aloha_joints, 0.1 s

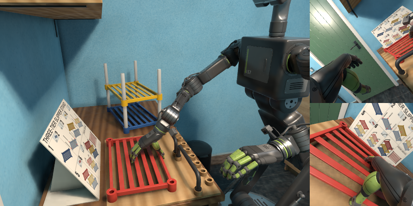R joints 56 3 -77 56 22 -59 65, 605 12 26, 1 0 -100, 100 -1 1, 96, tips 17 -19 118, 21 116 118, 4 113 121, -13 115 117, -27 104 102. L joints 58 91 -106 129 -43 -47 122, 410 360 162, 57 1 -82, -82 0 -57, 76, tips 15 -1 125, 21 -92 126, 4 -92 126, -13 -93 121, -27 -93 108. Torso joints 461. Base. Camera 765 827 591, -22 -92 -34, -97 24 -2
[1.012, 1.585, -1.857, 2.248, -0.749, -0.824, 2.127, 0.80, 0.015, -0.001, 0.125, 0.021, -0.092, 0.126, 0.004, -0.092, 0.126, -0.013, -0.093, 0.121, -0.027, -0.093, 0.108, 0.977, 0.056, -1.337, 0.974, 0.376, -1.033, 1.129, 1.00, 0.017, -0.019, 0.118, 0.021, 0.116, 0.118, 0.004, 0.113, 0.121, -0.013, 0.115, 0.117, -0.027, 0.104, 0.102, 0.461, 0.000, 0.000, 0.000]

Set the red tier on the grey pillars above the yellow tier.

[1.012, 1.585, -1.857, 2.249, -0.748, -0.824, 2.127, 0.79, 0.015, -0.001, 0.125, 0.021, -0.092, 0.126, 0.004, -0.093, 0.126, -0.013, -0.093, 0.121, -0.028, -0.094, 0.108, 0.979, 0.054, -1.336, 0.973, 0.379, -1.041, 1.129, 1.00, 0.017, 0.021, 0.125, 0.021, 0.089, 0.125, 0.004, 0.100, 0.123, -0.013, 0.106, 0.120, -0.028, 0.107, 0.100, 0.461, 0.000, 0.000, 0.000]
